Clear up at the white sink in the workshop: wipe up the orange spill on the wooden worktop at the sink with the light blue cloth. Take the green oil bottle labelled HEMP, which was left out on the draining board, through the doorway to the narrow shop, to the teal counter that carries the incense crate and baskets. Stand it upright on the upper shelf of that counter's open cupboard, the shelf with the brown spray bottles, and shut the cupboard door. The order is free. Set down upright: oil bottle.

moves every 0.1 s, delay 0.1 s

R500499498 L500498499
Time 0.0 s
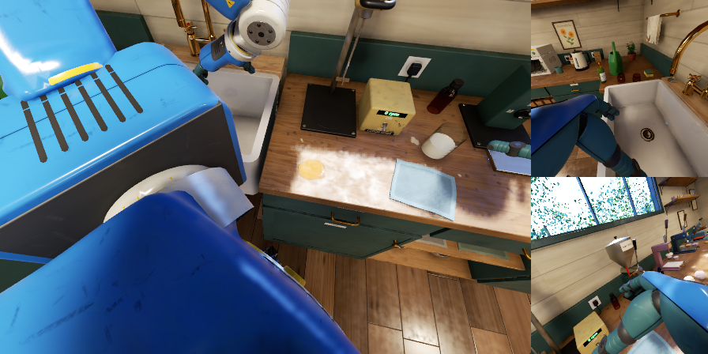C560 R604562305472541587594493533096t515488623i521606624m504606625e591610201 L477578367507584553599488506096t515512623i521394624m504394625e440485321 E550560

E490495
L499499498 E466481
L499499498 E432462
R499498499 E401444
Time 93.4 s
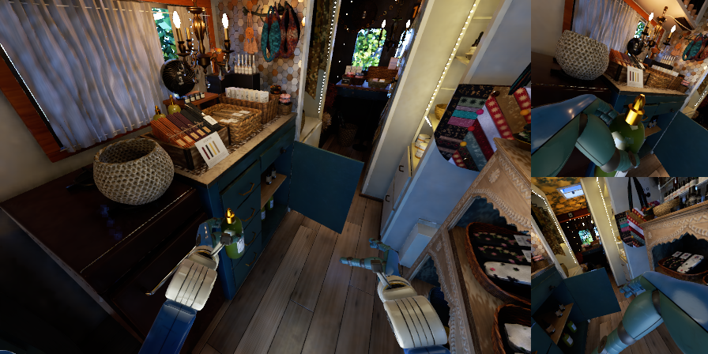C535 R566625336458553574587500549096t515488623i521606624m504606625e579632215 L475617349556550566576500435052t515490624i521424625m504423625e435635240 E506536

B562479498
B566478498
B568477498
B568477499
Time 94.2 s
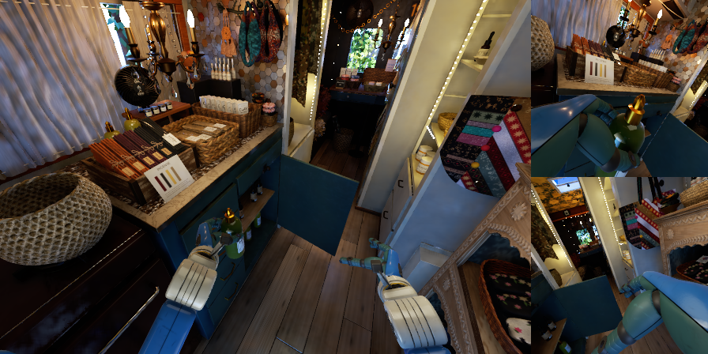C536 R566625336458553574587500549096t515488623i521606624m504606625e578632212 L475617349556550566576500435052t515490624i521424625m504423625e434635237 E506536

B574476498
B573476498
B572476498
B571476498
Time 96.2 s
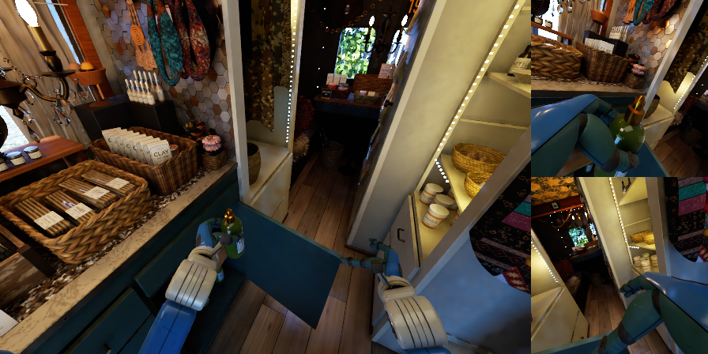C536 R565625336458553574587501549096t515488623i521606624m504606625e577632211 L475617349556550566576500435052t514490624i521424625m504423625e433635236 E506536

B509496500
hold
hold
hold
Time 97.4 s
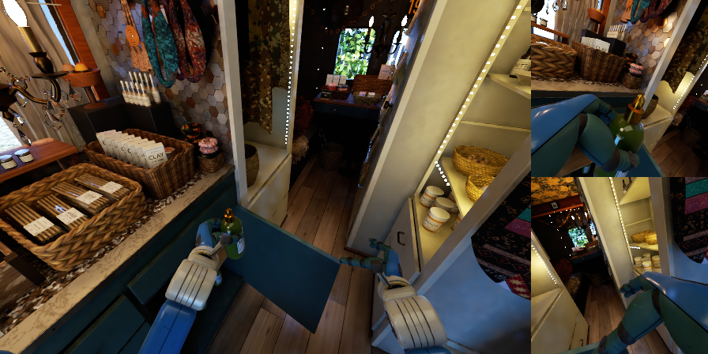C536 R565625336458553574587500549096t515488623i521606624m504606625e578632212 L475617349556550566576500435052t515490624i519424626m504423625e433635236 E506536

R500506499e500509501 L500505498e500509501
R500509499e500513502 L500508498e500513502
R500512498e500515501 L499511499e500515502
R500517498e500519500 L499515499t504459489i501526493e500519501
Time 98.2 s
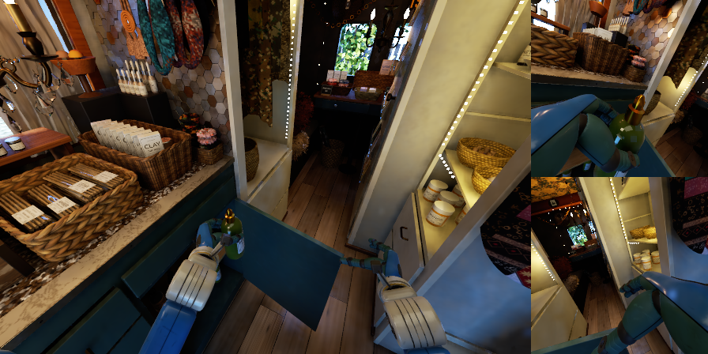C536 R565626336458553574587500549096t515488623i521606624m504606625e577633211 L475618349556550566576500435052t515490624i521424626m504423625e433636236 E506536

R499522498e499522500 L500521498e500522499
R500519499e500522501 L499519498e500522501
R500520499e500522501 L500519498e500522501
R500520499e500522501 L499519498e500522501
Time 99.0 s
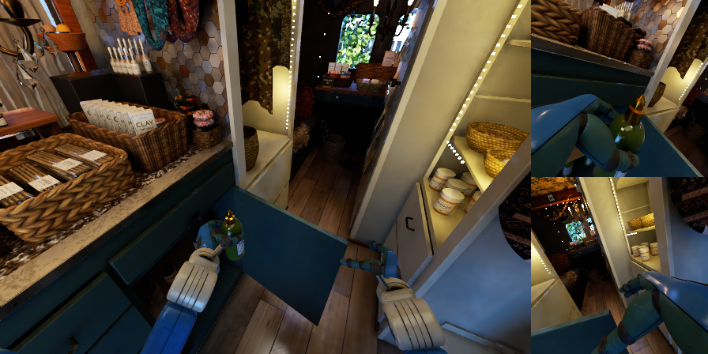C536 R565627336458553574587500549096t515488623i521606624m504606625e577633211 L475618349556550566576500435052t515490624i521424626m504423625e433636236 E506536

R500519499e501522501 L500519498e500522501
R500520499e500522500 L499519499e500522501
R500521499e500522500 L499519498e500522501
R499521498e500523500 L500519498e500523501
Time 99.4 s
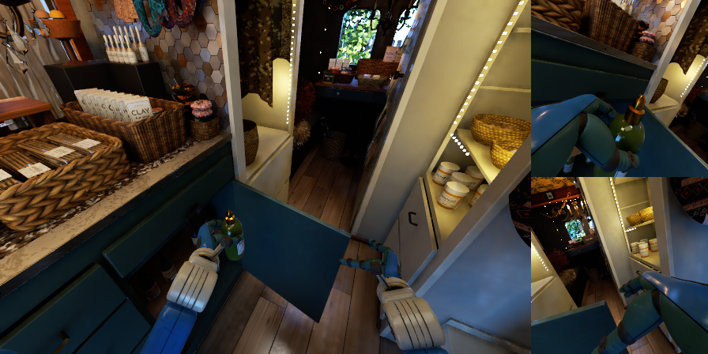C536 R566627336458553574587500549096t515488623i521606624m504606625e577632211 L475619349556550566576500435052t515490624i521424626m504423625e433635235 E506536

R499520498e500522500 L500519498e500522501
R500520499e500522500 L500519499e500522501
R500520499e500522501 L499519499e500522501
R500521499e500522500 L499520499e500522500
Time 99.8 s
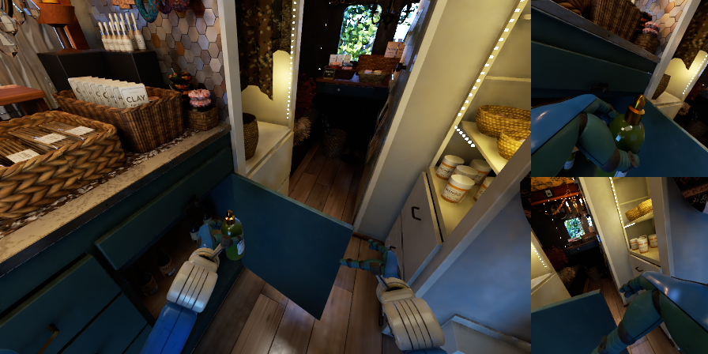C536 R565627336458553574587500549096t515488623i521606624m504606625e577633211 L475618349556550566576500435052t515490624i521424626m504423625e433636236 E506536

R500520499e500522500 L500519498e500522500
R500520499e500522501 L500518498e500522501
R500520499e500522500 L500519498e500522501
R500520499e500522500 L499519499e500522501
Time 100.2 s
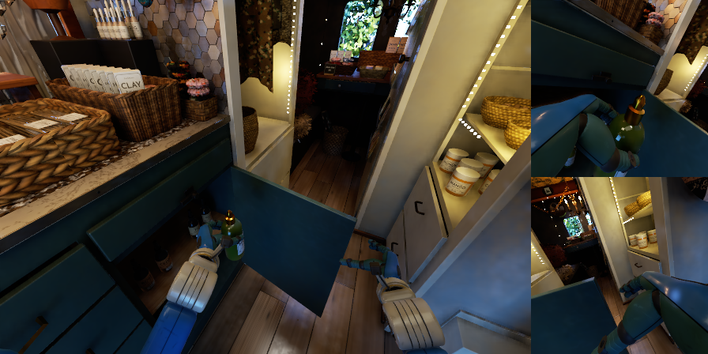C536 R565627336458553574587500549096t515488623i521606624m504606625e577632211 L475618349556550566576500435052t515490624i521424626m504423625e433635236 E506536

R500520499e500522500 L499520499e500522501
R500519499e501522501 L500517499e500522502
R500519499e501522501 L500518498e500522501
R500520499e500522500 L500518498e500522501
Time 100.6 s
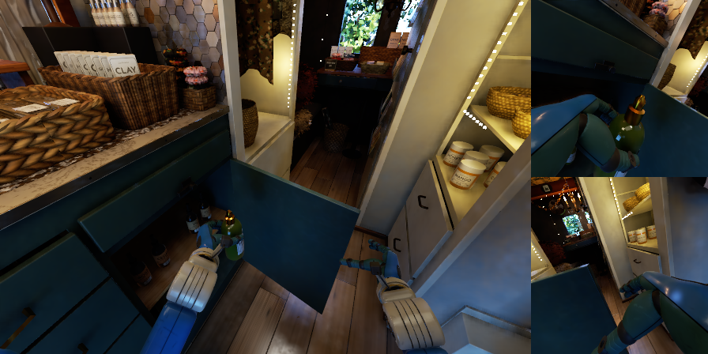C536 R566627336458553574587500549096t515488623i521606624m504606625e577632211 L475618349556550566576500435052t515490624i521424626m504423625e433635236 E506536

R500521499e500522500 L499520498e500522500
R500521499e500522500 L500519499e500522501
R500520499e500522500 L500519499e500522501
R500519499e500522500 L500518499e500522501
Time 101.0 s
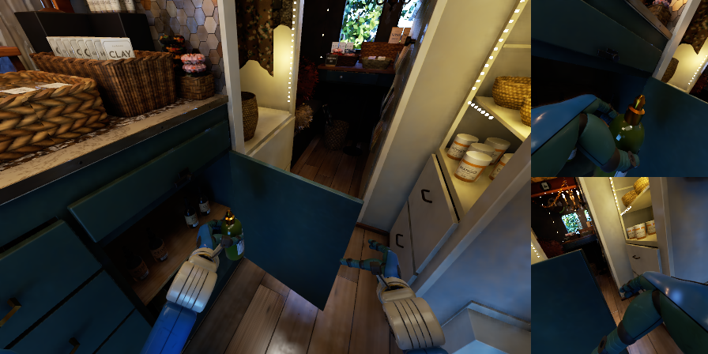C536 R566627336458553574587500549096t515488623i521606624m504606625e577632211 L475618349556550566576500435052t515490624i521424626m504423625e433635236 E506536

R500520499e500522500 L499519499e500522501
R499521499e500522500 L499519499e500522500
R499520499e500522500 L500519498e500522500
R500519499e501522501 L500518498e500522501
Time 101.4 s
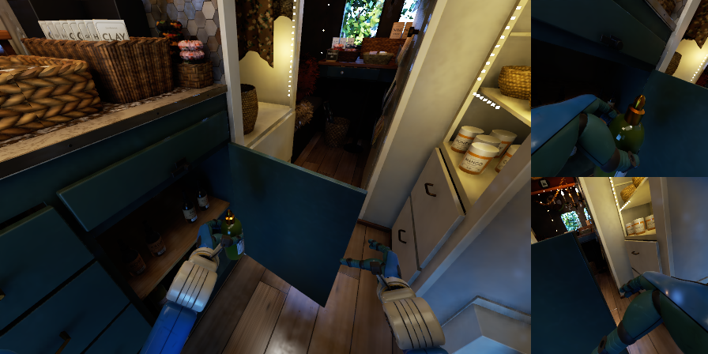C536 R565627336458553574587500549096t515488623i521606624m504606625e577633211 L475618349556550566576500435052t515490624i521424626m504423625e433636236 E506536

R500516499e501522502 L500515499e500522503
R500513499e502521503 L499512499e500521505
R500509499e501515502 L500508499e500516503
R500506499e501509501 L500504499e500509501
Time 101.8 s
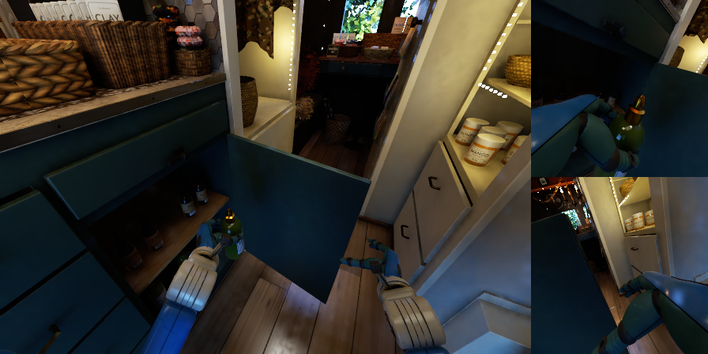C536 R565625336458553574587500549096t515488623i521606624m504606625e578632212 L475617349556550566576500435052t515490624i521424626m504423625e433635237 E506536

Re500503499 L500500499
hold
hold
L494500499500496500500e496500501
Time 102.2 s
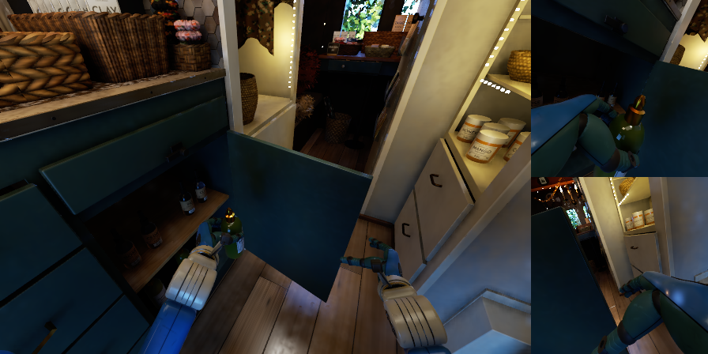C536 R565625336458553574587500549096t515488623i521606624m504606625e578632212 L475616349556550566576500435052t515490624i521424626m504423625e433635237 E506536

L488501500500491500500e493499503
R500499499 L481503501500486500500e494499504
L477504502500483500500e497499505
L475505502500481500500e498500507
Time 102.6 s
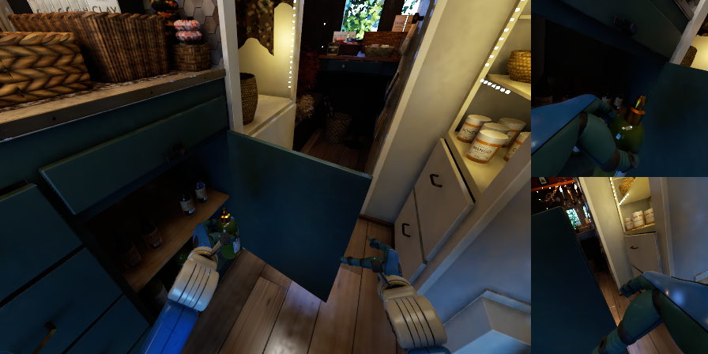C536 R565625336458553574587500549096t515488623i521606624m504606625e578632212 L468619350544550574586500449052t515490624i521424626m504423625e431635238 E506536

L475505502500481500500e498499510
L475505502500480500500e498499512
L475505503500480500500e499499514
L475505503500481500500e504500513
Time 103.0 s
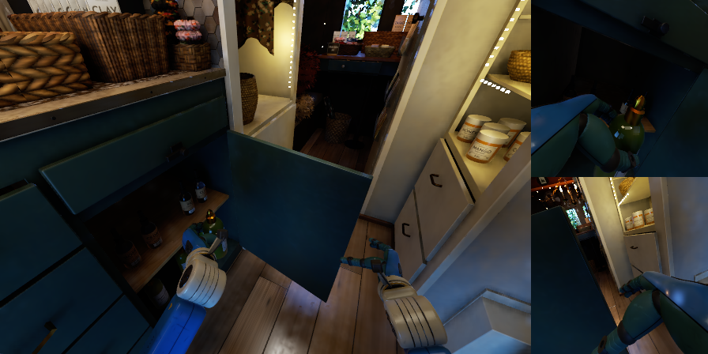C536 R565625336458553574587500549096t515488623i521606624m504606625e578632212 L458621351525550583596500471052t515490624i521424626m504423625e430635242 E506536

L475505503499481500500e504499515
L476504503499481501500e502498518
L476504505500480501500e504498520
L477505506500480500500e504498522
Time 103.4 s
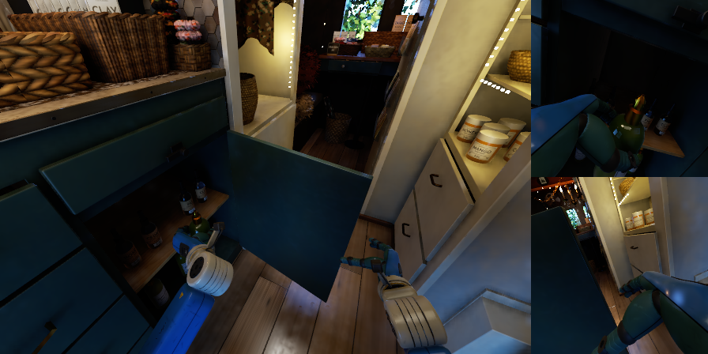C536 R565625336458553574587500549096t515488623i521606624m504606625e578632212 L447624353502551586600500498052t515490624i521424626m504423625e431634249 E506536

L478504507500481500500e503496525
L480502509500481500500e506495526
L480502511500481500500e512495525
L480503514500483500500e512495524
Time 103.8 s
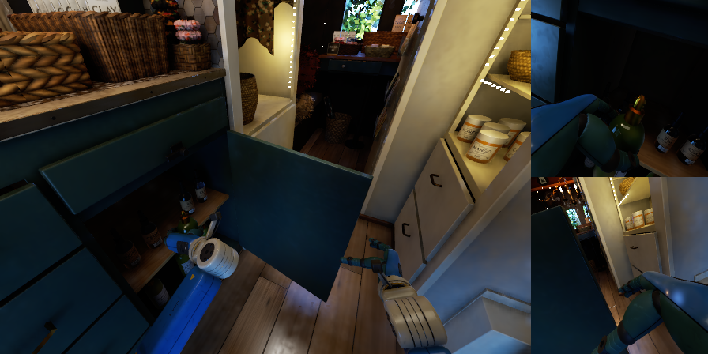C536 R566625336458553574587500549096t515488623i521606624m504606625e578632212 L436627358475551582596500529052t515490624i521424626m504423625e434633259 E506536

L478503517499487500500
L476503523500493500500
L475502529
L477502533500500500500
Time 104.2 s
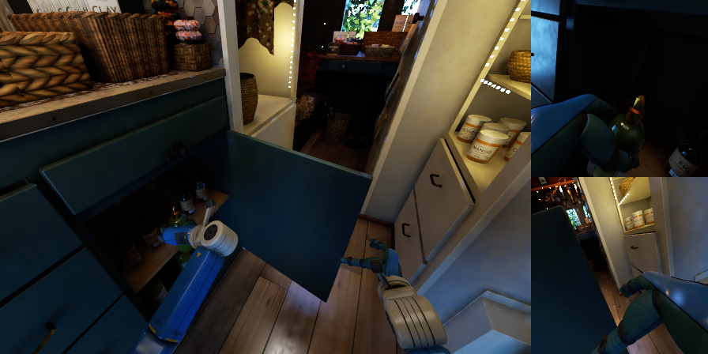C536 R565625336458553574587500549096t515488623i521606624m504606625e578632212 L427630365465551578591501540052t514490624i521424626m504423625e435630267 E506536

L480500536
L481499537
L483499537
L484500535
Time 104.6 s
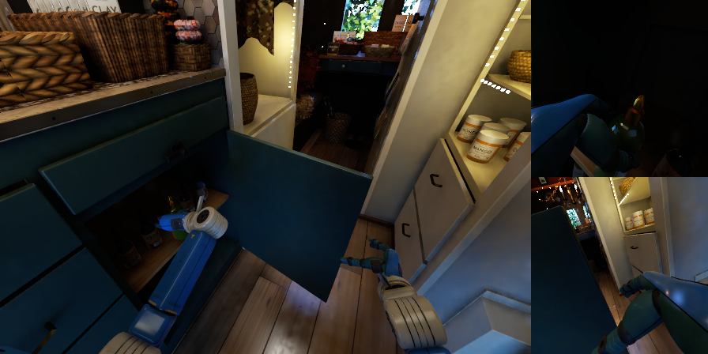C536 R566625336458553574587500549096t515488623i521606624m504606625e578632212 L418631383465552578591501541052t514490624i521424626m504423625e435625278 E506536

L487500530
L491502520
L495504511
L498507504
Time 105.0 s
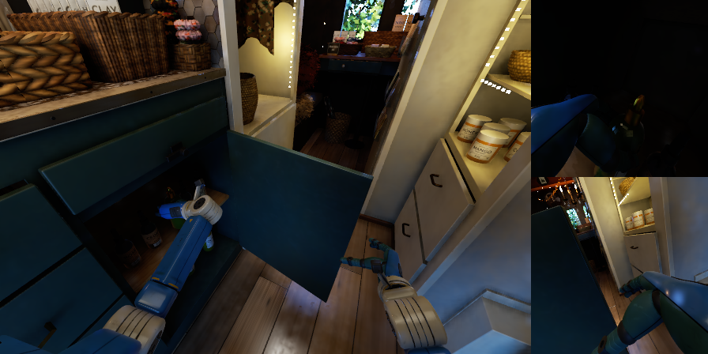C536 R566625336458553574587500549096t515488623i521606624m504606625e578632212 L414634392465552578592501540052t514490624i521424626m504423625e435620285 E506536

L500507501
L501506499
L501504499
hold
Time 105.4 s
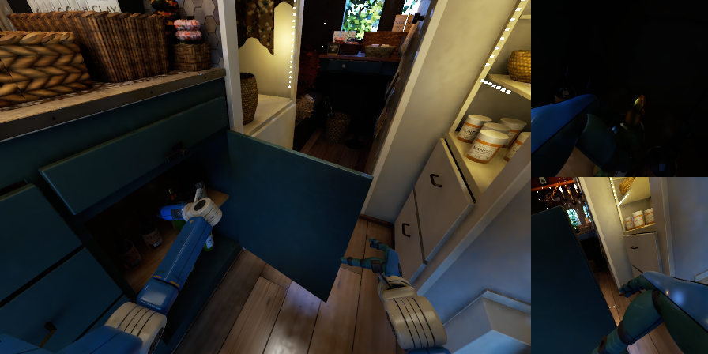C536 R565625336458553574587500549096t515488623i521606624m504606625e578632212 L413637393465551579592501540052t515490624i521424626m504423625e436620285 E506536

hold
hold
hold
hold
L499501499t502478497i499513497m500507498
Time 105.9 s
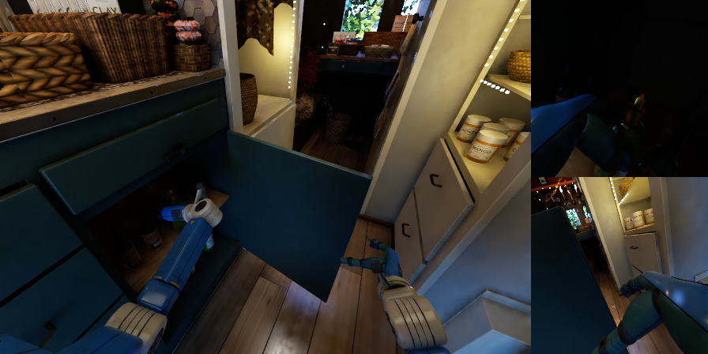C536 R565625336458553574587500549096t515488623i521606624m504606625e578632212 L414637393465551579592501540052t516490624i521424626m505423625e435621285 E506536

Lt499500500i500500501m500500501
Lt500502500i500498500m500498500
Lt499503500i500495500m500495500
Lt499506499i500488499m500489499
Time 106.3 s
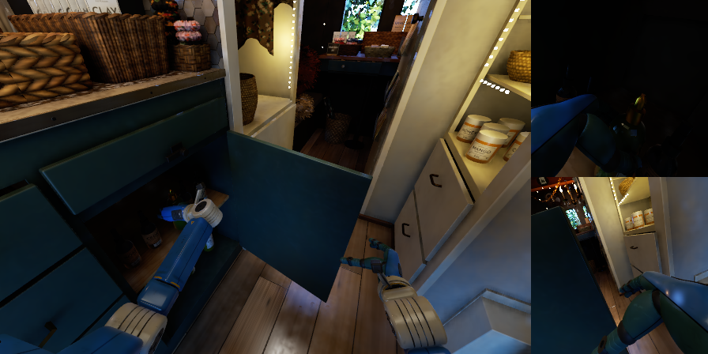C536 R565625336458553574587500549096t515488623i521606624m504606625e578632212 L414638393465551579592501540057t516494624i521422626m505421625e435621285 E506536

L499499500t499517499i500478499m500478500
Lt499519498i500478499m500479500
Lt500511499
Lt500502500
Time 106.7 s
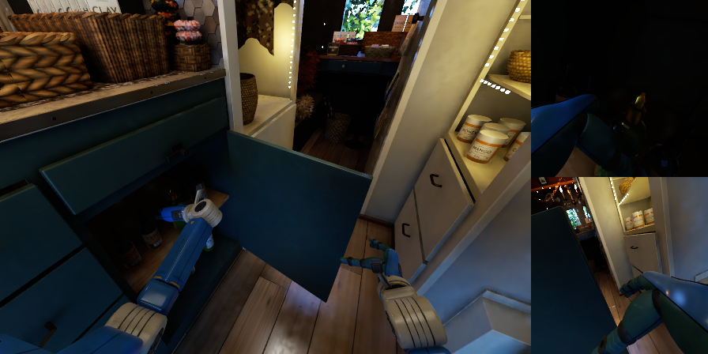C536 R565625336458553574587500549096t515488623i521606624m504606625e578632212 L413638393465551578592501540096t515512623i521398625m504398625e436621285 E506536

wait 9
L500499500
hold
hold
hold
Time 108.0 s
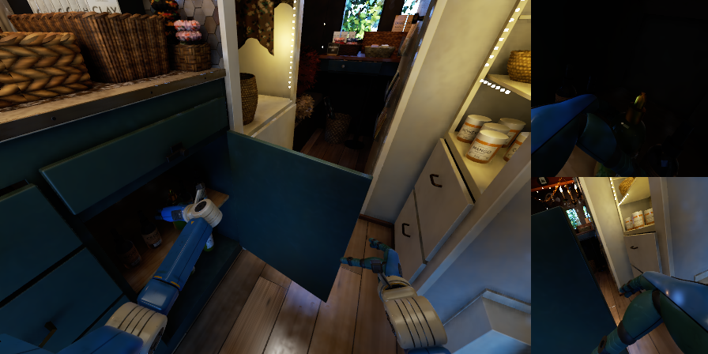C536 R565625336458553574587500549096t515488623i521606624m504606625e578632212 L414638393465551578592501540096t515510624i521397625m504397625e436620285 E506536

L502498496
L504497491
L506496486
L507496483
L509496478
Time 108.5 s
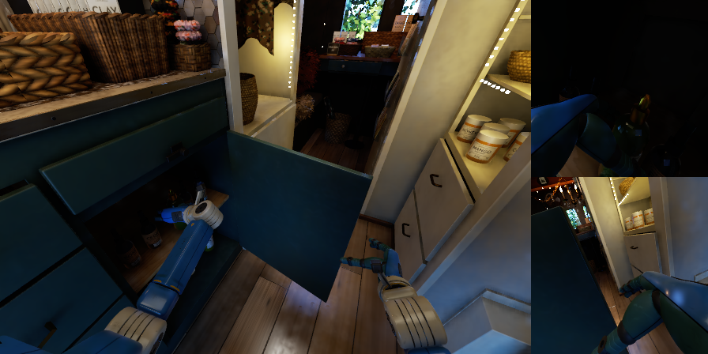C536 R565625336458553574587500549096t515488623i521606624m504606625e578632212 L416637388466551579592501540096t515510624i521397625m504397625e436623282 E506536

L512497471
L517497462
L521497455e502516466
L525498453500502500500e501515463
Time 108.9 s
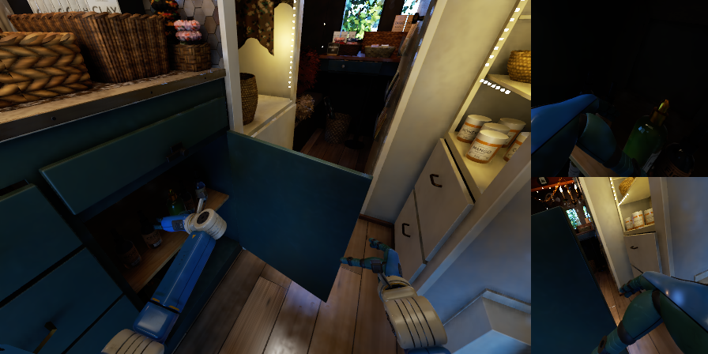C536 R565625336458553574587500549096t515488623i521606624m504606625e578632212 L422636374466551579592500540096t515510624i521397625m504397625e437629270 E506536

L528501455500505500500e501514461
L530504460499511500500e497512459
L530506465499516500500e488508459
L531507469499519500500e480504463
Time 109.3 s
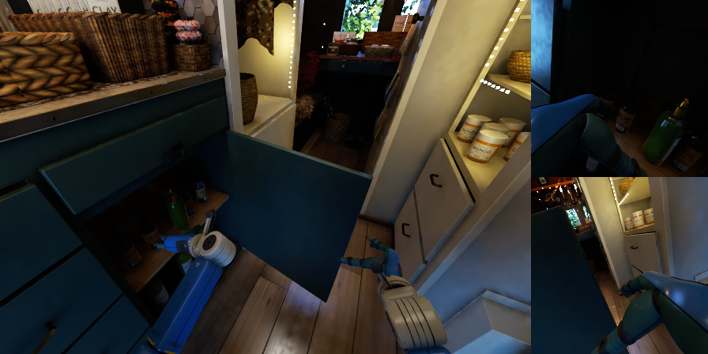C536 R565625336458553574587500549096t515488623i521606624m504606625e578632212 L433637359474552581596501530096t515510624i521397625m504397625e435634253 E506536

L532508470498519500500e480501466
L533509471498519500500e483500467
L534509471499520500500e484499468
L533509471499520500500e483497470
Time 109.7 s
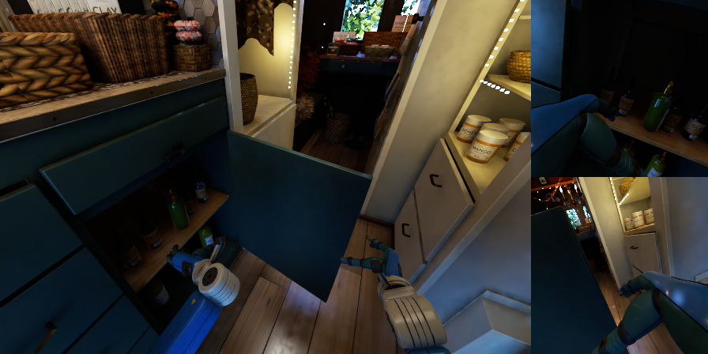C536 R565625336458553574587500549096t515488623i521606624m504606625e578632212 L449642346500554584600501499096t515510624i521397625m504397625e427634240 E506536

L533509472498520500500e482495473
L533509472498520500500e482494477
L533509472499519500500e482494480
L533509472499519500500e482493483
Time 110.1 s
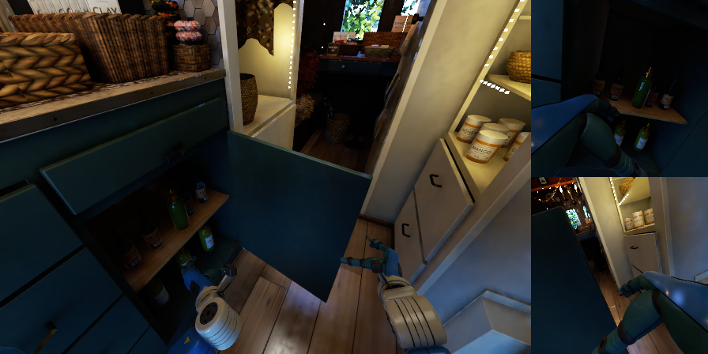C535 R565625336458553574587500549096t515488623i521606624m504606625e578632213 L464646334523556580596501472096t515510624i521397625m504397625e420632230 E506536

L532509473499519500500
L527507477499517499500
L520505483499512499500
L512502490499507500500
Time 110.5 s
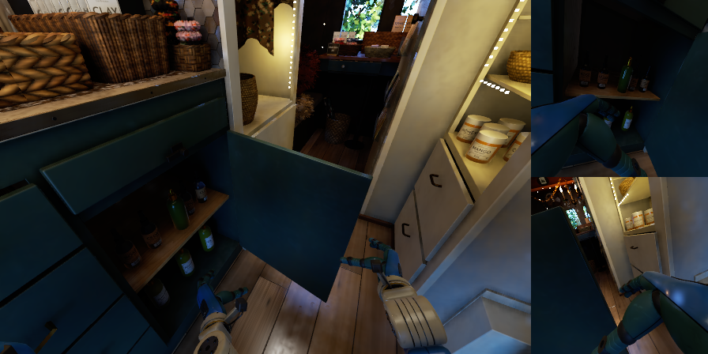C535 R565625336458553574587500549096t515488623i521606624m504606625e578632213 L475649325539557573588500452096t515510624i521397625m504397625e415629225 E506536

hold
hold
hold
hold
B499500500
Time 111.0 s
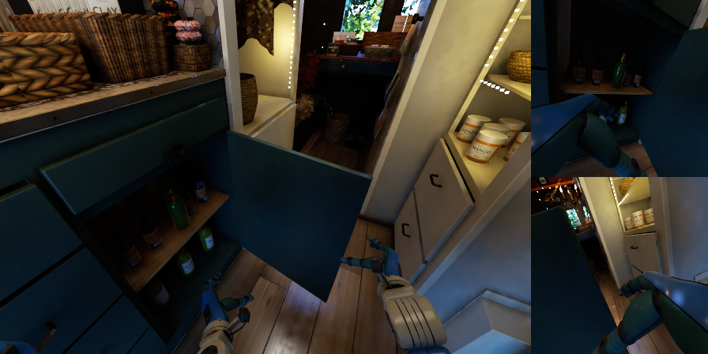C535 R565625336458553574587500549096t515488623i521606624m504606625e578632213 L477650324542557570586500449096t515510624i521397625m504397625e414629225 E506536

B493503502
B483509506
B470516510
B459522513
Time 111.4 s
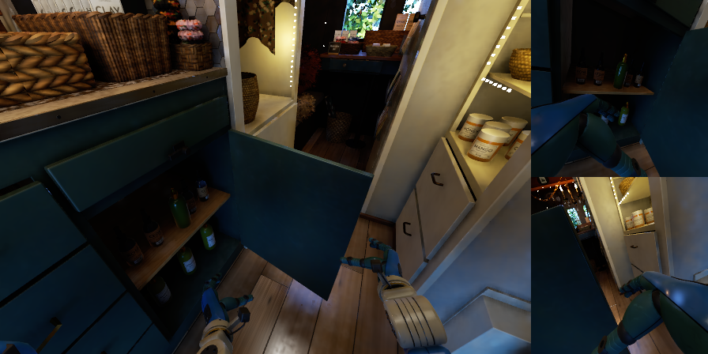C536 R565625336458553574587501549096t515488623i521606624m504606625e575632211 L476650323541558570586501449096t515510624i521397625m504397625e412629222 E506536

B450526516
B446528518
B445528519
B447527518
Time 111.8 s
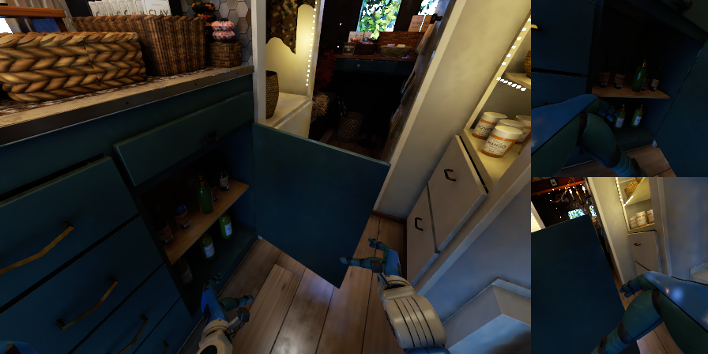C535 R565625336458553574587500549096t515488623i521606624m504606625e578632213 L477650324542557571586500449096t515510624i521397625m504397625e415629225 E506536

B451524516
B460520513
B470515510
B483509506
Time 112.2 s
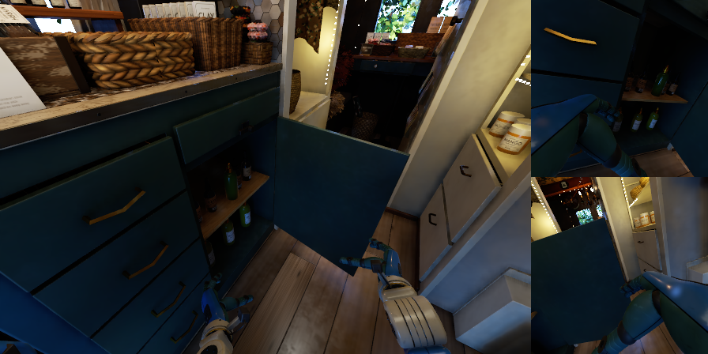C535 R566625337459553574587500549096t515488623i521606624m504606625e578632212 L477650324542557571586500449096t515510624i521397625m504397625e414629224 E506536

hold
hold
hold
hold
